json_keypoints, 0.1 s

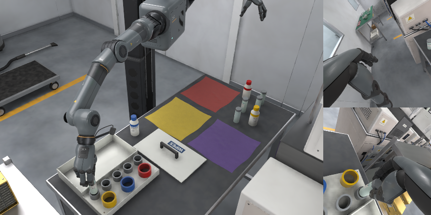R 173 -937 140, -1 -2 -100, 32 -95 2, 21, tips 16 27 123, 25 65 125, 6 64 124, -14 43 56. L 478 267 360, -1 -1 -100, -100 0 1, 96, tips 17 13 122, 29 -106 123, 6 -107 125, -18 -107 121. Base. Camera 700 -1469 1039, -32 71 -63, 91 41 0
{"right": {"points": [174.1, -934.7, 260.1, 166.9, -917.9, 139.8, 179.8, -956.7, 140.5], "thumb": [15.9, 26.9, 123.5], "index": [25.1, 64.6, 124.8], "middle": [5.6, 64.0, 124.0], "ring": [-13.5, 42.7, 56.4]}, "left": {"points": [479.0, 267.2, 479.6, 420.2, 266.7, 360.0, 536.2, 266.5, 359.2], "thumb": [16.9, 12.7, 122.0], "index": [29.1, -106.0, 123.5], "middle": [5.6, -107.0, 124.6], "ring": [-18.0, -107.0, 121.0]}, "base": [0.0, 0.0, 0.000]}

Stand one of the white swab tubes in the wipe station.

{"right": {"points": [175.1, -934.4, 256.9, 170.2, -924.7, 136.7, 178.4, -949.4, 137.2], "thumb": [18.1, 37.9, 120.4], "index": [24.1, 58.1, 123.0], "middle": [5.6, 59.2, 122.2], "ring": [-13.4, 42.4, 56.6]}, "left": {"points": [479.2, 267.3, 479.8, 420.3, 266.8, 360.2, 536.3, 266.6, 359.4]}}
